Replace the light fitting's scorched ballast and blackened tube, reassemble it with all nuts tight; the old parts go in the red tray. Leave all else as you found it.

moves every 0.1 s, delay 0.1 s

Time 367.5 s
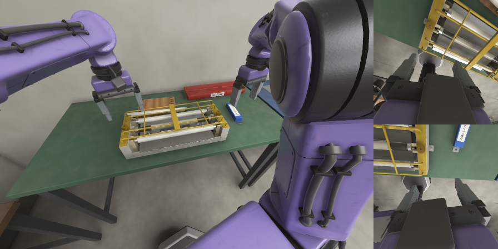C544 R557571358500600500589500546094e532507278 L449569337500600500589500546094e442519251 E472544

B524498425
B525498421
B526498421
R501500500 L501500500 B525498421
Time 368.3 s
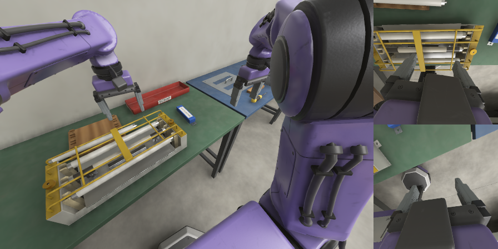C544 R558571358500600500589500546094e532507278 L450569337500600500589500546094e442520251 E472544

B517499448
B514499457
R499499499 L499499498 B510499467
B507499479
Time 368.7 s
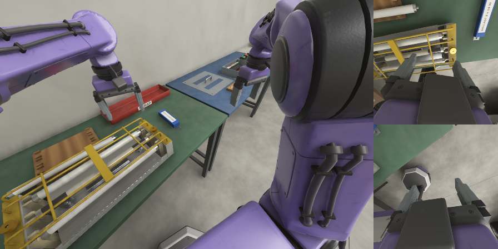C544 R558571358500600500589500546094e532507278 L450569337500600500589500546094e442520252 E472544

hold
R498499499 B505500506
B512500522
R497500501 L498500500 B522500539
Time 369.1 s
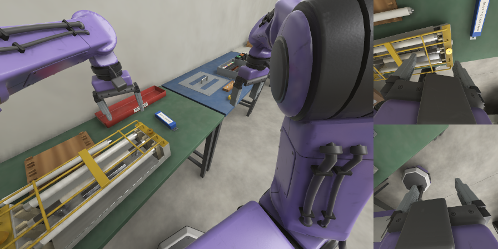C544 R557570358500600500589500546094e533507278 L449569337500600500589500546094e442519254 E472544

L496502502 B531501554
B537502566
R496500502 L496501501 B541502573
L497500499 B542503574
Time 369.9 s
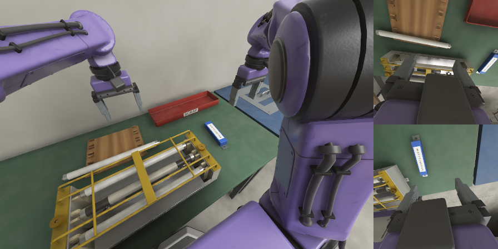C544 R557571358500600500589500546094e533507277 L449570336501600500589500546094e442519252 E472544

R502499497 L503498498 B513501523
R503499496
R505499497
L503499499
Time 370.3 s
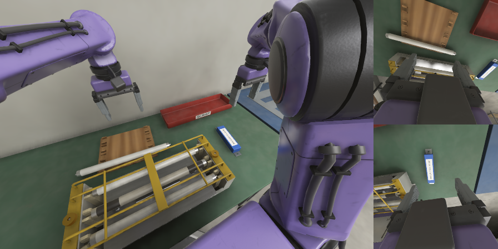C544 R557571358500600500589500546094e533507278 L449569336501600500589500546094e442519253 E472544

R501500500
hold
hold
hold
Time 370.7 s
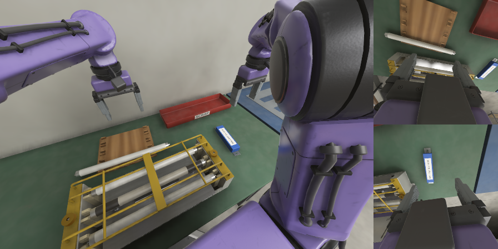C544 R557571358500600500589500546094e533507278 L449569336500600500589500546094e442519253 E472544

hold
E507500
E530502
E561503
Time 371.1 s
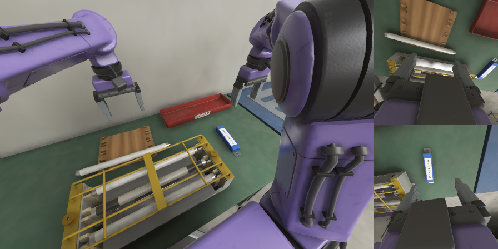C544 R559571357500600500589500545094e533507278 L451569337500600500589500545094e442519254 E473544

E587505
E595505
E580505
E550503
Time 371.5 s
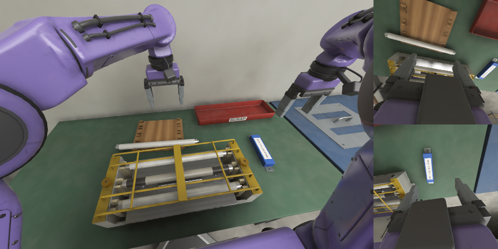C546 R602570327500600500600500509094e548507263 L494569349500600500600500508094e455519275 E495545

hold
hold
hold
hold
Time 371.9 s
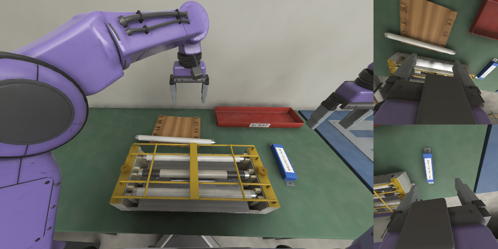C546 R609570318500600500600500500094e551507259 L504569349500600500600500500094e459519278 E500546

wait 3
R499504500498499501500
R497511499495497502500e510499502
R495522498491494503500e519498503
R492531497487490505500e529498504
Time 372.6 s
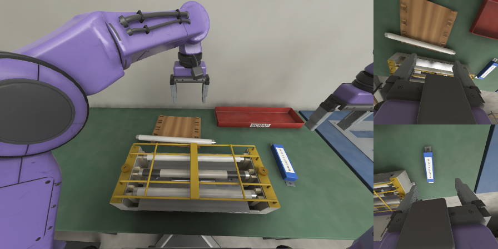C546 R609574318498600495600502503094e554507259 L504569349500600500600500500094e459519278 E500546

R489538497485486506500e539500506
R485541498483482507500e547502506
R481541500484478507500e554505506
R478538504487475506500e560509505
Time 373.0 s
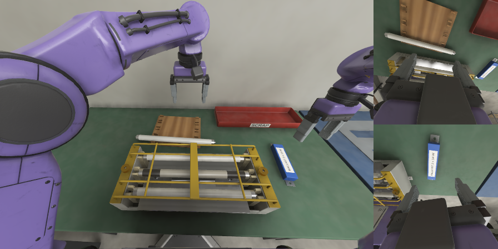C546 R605586317494597477598511519094e564506261 L504569349500600500600500500094e459519278 E500546

R477532510492473506500e563514503
R477524516498472505500e564519501
R478515522504473504500e562524499
R480506527509475503500e559527497
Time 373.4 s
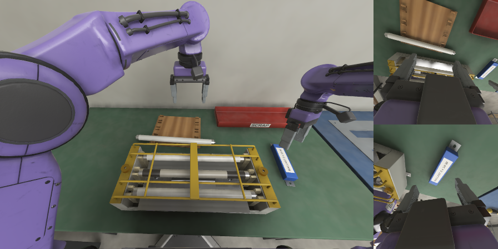C546 R597597321497594467586520548094e585511263 L504569349500600500600500500094e459519278 E500546

R484496531514479502500e554530495
R488489532517484502500e548530493
R493484531518488502500e541529492
R497482527517492502500e534526492
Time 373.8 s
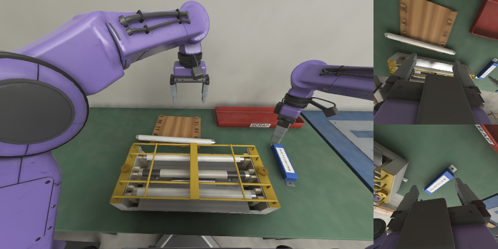C546 R591595332501598482571512570094e604521262 L504569349500600500600500500094e459519278 E500546

R500483521515495501500e526522493
R501487515511497501500e518516494
R500492508507499501500e510510496
Re505504498
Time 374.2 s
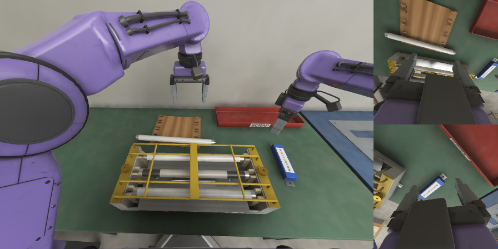C546 R591590339500600499566501575094e615529259 L504569349500600500600500500094e459519278 E500546

R499499501501500500500
R500499500
hold
hold
R497500495500498500460 L496501496500502500460
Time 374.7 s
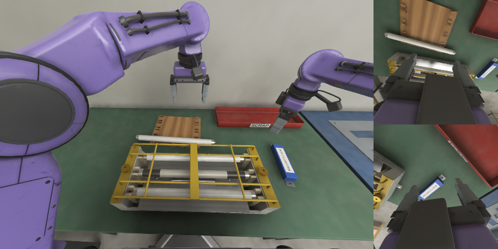C546 R591589339500600500566500575094e615530259 L504569349500600500600500500094e459519278 E500546

R492499489500495500460 L491503491500504500460
R484498477500490500466e513510487 L482506482500508500466
R477497466500485500500e521520484 L474510473500511500500
R471496456500481500500e527531483 L466513465500515500500
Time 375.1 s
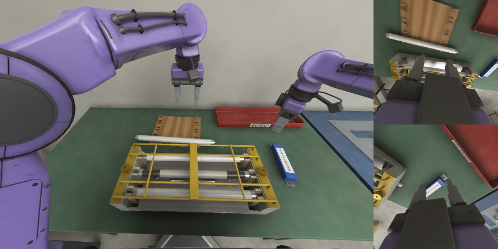C546 R589589336500600500562500579052e617530256 L501570346500600500600500496045e456516275 E500546

R468496451500478500500e526535485 L461515460500517500500
R467496449499477500500e523536489 L458516457500519500500e444485473
R466496448499477500500e519533493 L458517456499519500500e431494481
R466496448499477500500e514528496 L458517457499519500500e422504489
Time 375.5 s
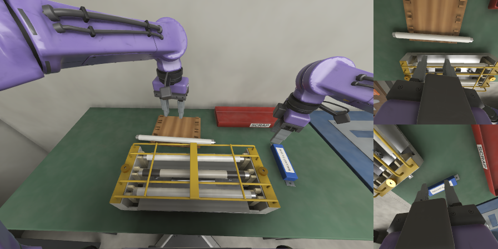C546 R578588320500600501541499591042e626541251 L488575334500600500597500477042e442508265 E500546

R466497449499477500500e510523499 L458518457499519500500e419515493
R468500451499478500500e507519501 L457517457500519500500e419525495
R472505456499481500500e505515503 L457517457500519501500e420535495
R480509469499487500500e503512503 L457517458500519501500e424544495
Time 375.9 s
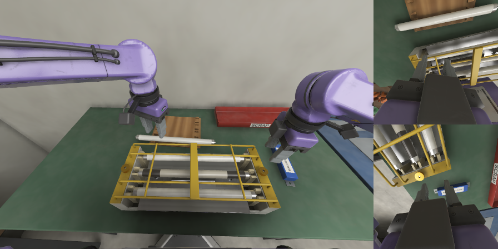C546 R566587300500600501511499599042e631552250 L472582316501600500588499452042e407515260 E500546

R489512483499493500500e502510503 L458517458499519501500e430552494
R496510494e502508503 L461517461499517500500e439555492
R499507498e501506503 L465515467499515501500e450553491
R500504499499499501500 L475513477499510501500e467541494
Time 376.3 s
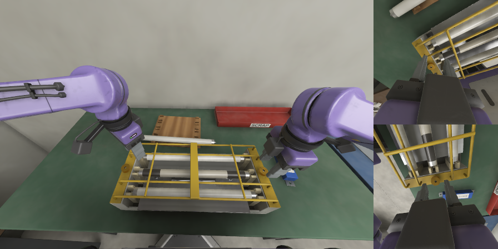C546 R562590295500600501503499600042e631554251 L460587303501600500576499435042e389528258 E500546

L485510486499506501500e481527498
R500501500 L493507493e491515501
L497504497499501501500e495509502
L498503499
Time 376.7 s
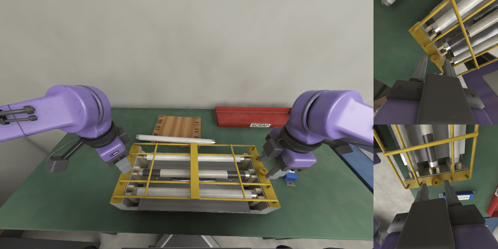C546 R562591294500600500502500600042e632555252 L453591297501600500570500428042e380540257 E500546

hold
L499500500500500500500
hold
hold
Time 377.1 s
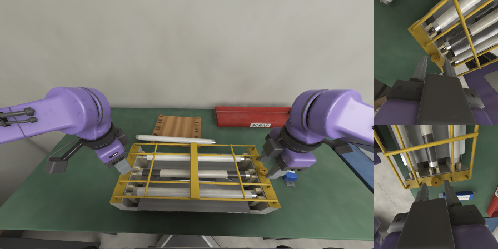C546 R562591294500600500502500600042e631555252 L453591297500600500569500428042e379541257 E500546

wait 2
R500503500 L500503501
R500507500 L501507501
R500513500 L501513500
R500517500 L500517500
R500516500 L500516500
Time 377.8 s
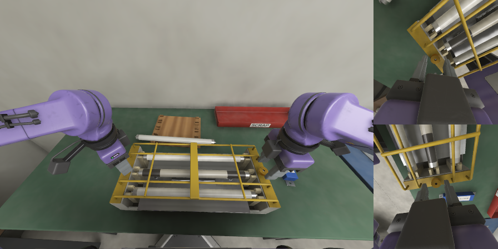C546 R562594294500600500502500600042e632557252 L453594297500600500569500428042e379542258 E500546

R500512500 L500512500
R500507500
L500503500
hold
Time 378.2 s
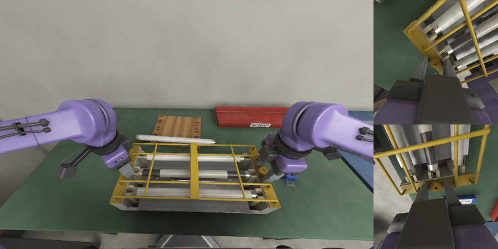C546 R562598294500600500502500600042e632558251 L453598297500600500569500428042e378543258 E500546

hold
hold
R500499500500500500460 L500499500500500500460
R500500500500500500460 L500499500500500500460
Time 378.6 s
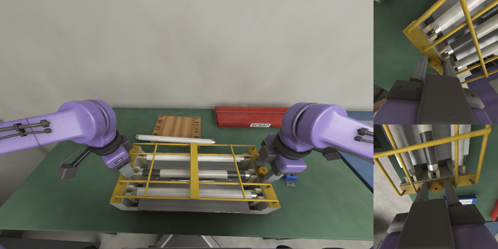C546 R562598294500600500502500600042e632558251 L453598297500600500569500428042e378543258 E500546

R500500500500500500460 L500500500500500500463
hold
R500500500500493500500 L500500500500494500500
R500500500500480500500 L500500500500482500500
R500500500500463500500 L500499500500468500500e501495497
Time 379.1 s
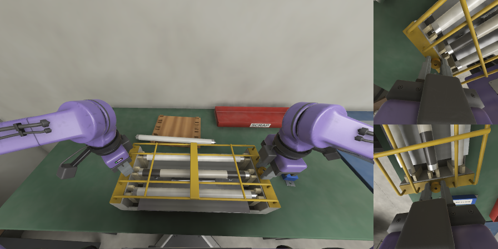C546 R562598295500600500498500600026e632558252 L453598297500600500572500430026e378543258 E500546

R500499500500448500500 L500499500500454500500e500498499
R500499500500439500500 L500499500500446500500e500500500
R500499499500435500500 L500499500500443500500e500499500
R500499499500433500500 L500498500500442500500e500500500
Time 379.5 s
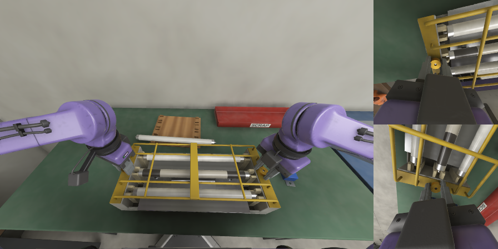C546 R562598294500600500440500580026e632560252 L453598297500600500597500478026e379542258 E500546

R500499499500432500500 L500498500500441500500e501498499
R500499499500432500500 L501498500500441500500e501499500
R500499499500433500500 L501498500500441500500e502496499
R500498499500433500500 L501497500500445500500
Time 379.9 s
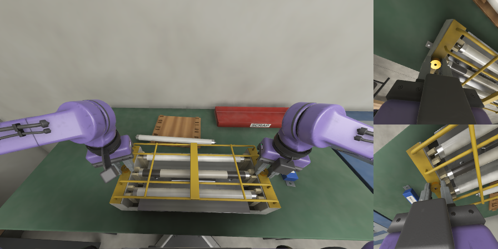C546 R562598294500600500402500522026e633560253 L453598297500600500592500538026e379542257 E500546

R500498499500433500500 L501497500500453500500
R501498499500432500500 L501497500500466500500
R501498499500432500500 L501497500500481500500
R501498499500432500500
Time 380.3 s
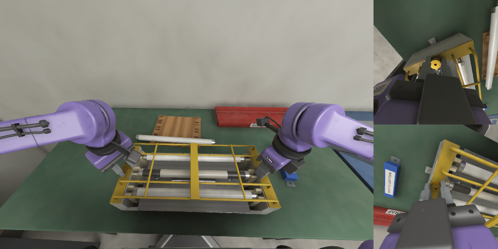C546 R562598294500600500417500444026e633561253 L453598297500600500556500583026e380539256 E500546

R501498499500433500500
R501498499500442500500
R501498500500459500500
R501498500500474500500
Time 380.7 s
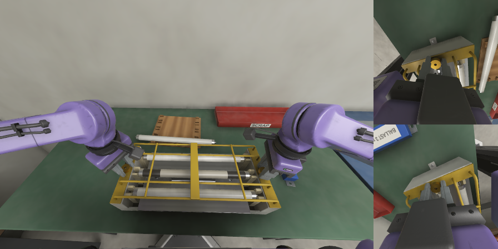C546 R562598294500600500481500402026e633562254 L453598297500600500550500587026e380539255 E500546

R501498500500482500500
R501498500500484500500
R501498500500484500500
R501498500500485500500e500504503
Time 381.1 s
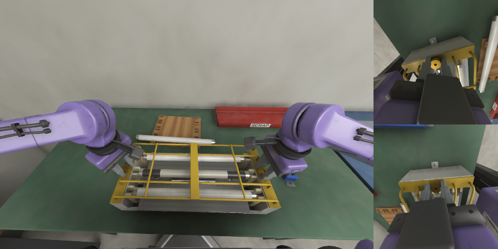C546 R562598294500600500512500401026e633563254 L453598297500600500550500587026e380539255 E500546

R501497500500485500500e501511506
R501497500500485500500e500518511
R501497500500483500500e499523514
R501497500500482500500e498525516
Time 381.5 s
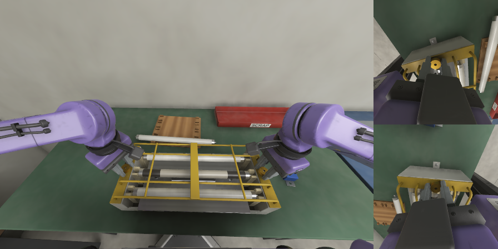C546 R562598294500600500528500404026e633566256 L453598297500600500550500587026e380539255 E500546

R501497500500481500500 Le500501502
R501497500500481501500
R501497500500486501500
R501497500501492501500
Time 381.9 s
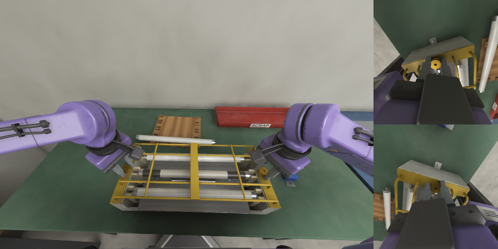C546 R562598294500600500549499413026e632574260 L453598297500600500550500587026e380539255 E500546

R501497500501497500500
hold
hold
R501498500500500500514 L501497500500500500514
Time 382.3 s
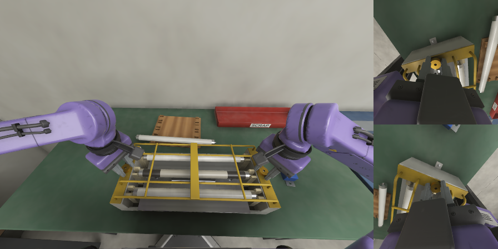C546 R562598294500600500555500416026e631577262 L453598297500600500550500587026e380539256 E500546

hold
hold
R500500500
R499500500500501500500 L500500500500501500500
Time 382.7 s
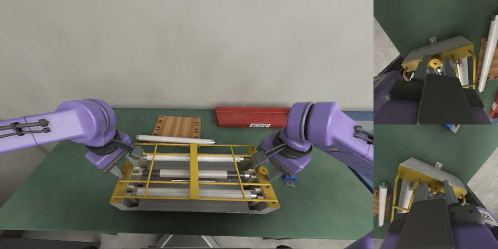C546 R562597295500600500555500416040e631577262 L453598297500600500550500587040e379539256 E500546

R500500500500510500500 L500500500500510500500
R500500499500524500500 L500500500500524500500
R500500499500541500500e503486492 L500500500500541500500e496511507
R500500500500555500500 L500500500500555500500
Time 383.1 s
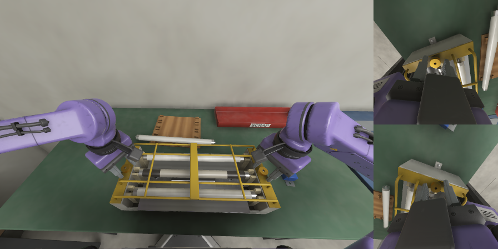C546 R562597295500600500545500411040e631576262 L453598297500600500559500581040e379540256 E500546

R500499500500563500500 L500500500500564500500
R500500500500567500500 L500500500500567500500e496516509
R500500500500568500500 L500500500500568500500
R500500500500569500500 L500500500500568500500
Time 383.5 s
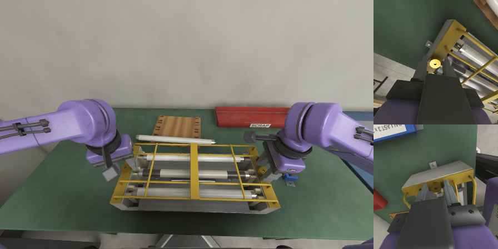C546 R562597294500600500467500406040e632571259 L453598297500600500599500513040e378546260 E500546

R500499500500568500500 L500500500500569500500
R500500500500568500500 L500501500500569500500e497513508
R500500500500568500500 L500501500500569500500
R500500500500569500500 L500500500500568500500
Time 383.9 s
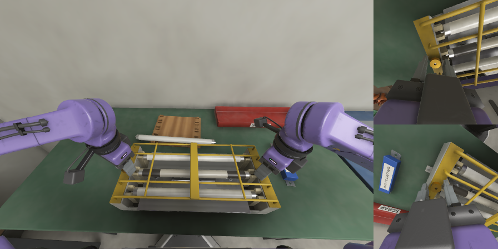C546 R562597294500600500413500451040e632569258 L453598297500600500582500443040e377549262 E500546

R500500500500569500500 L500500500500568500500
R500500500500569499500e500498500 L500500499500568500500e498512506
R500500500500568500500 L500500500500568500500
R500500500500568500500 L500500500500568500500
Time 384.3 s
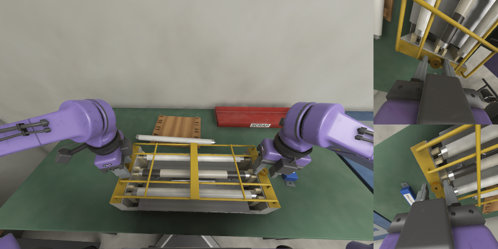C546 R562598294500600500405500532040e633568257 L453598297500600500514500401040e376553264 E500546

R500500500500568500500 L500500500500568500500
R500500499500568500500 L500500500501569500500
R500500499500569500500 L500500499500569500500e499511506
R500500500500569500500 L500500500500569500500
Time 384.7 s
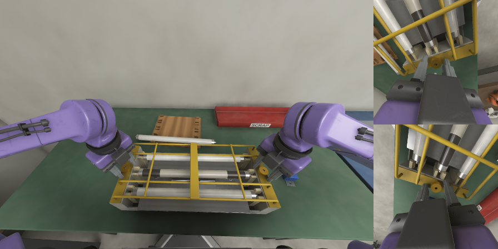C546 R562598294500600500459500591040e633566256 L453598297500600500437500422040e376556266 E500546

R500500501500569500500e500498500 L500501500500568500500
R500500500500568500500 L500501500500568500500
R500500500500568500500 L500500500500568500500e499512505
R500500500500568500500 L500500500500569500500
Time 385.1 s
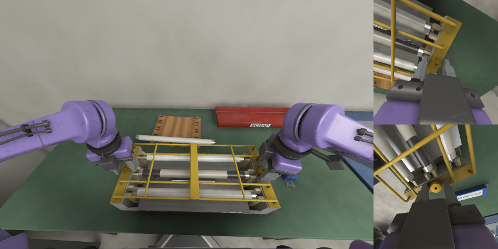C546 R562598294500600500548500588040e633565255 L453598297500600500400500504040e376561268 E500546

R500500500500569500500 L500500500500568499500
R500500500500569500500 L500500500500568500500e501512506
R500500500500568500500 L500500500500568500500
R500500500500568501500 L500500500500569500500
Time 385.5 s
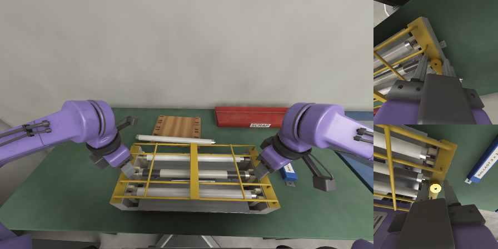C546 R562598294500600500594499533040e633564255 L453598297500600500428500569040e376564269 E500546

R500500500500568501500 L500500500500569500500e501514506
R500500500500568501500 L500501500500568500500
R500500500500562500500 L500501500500562500500
R500500500500553500500e499500501 L500500500500552500500
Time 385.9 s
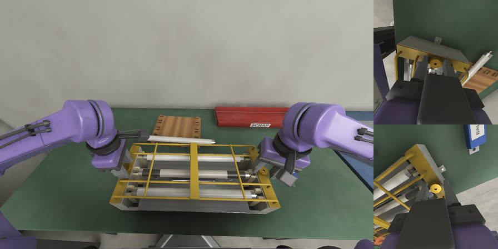C546 R562598295500600500589500454040e633563254 L453598297500600500502500600040e377568272 E500546

R500500500500536500500 L500500500500535500500
R500500499500519500500 L500500500500519500500
hold
hold
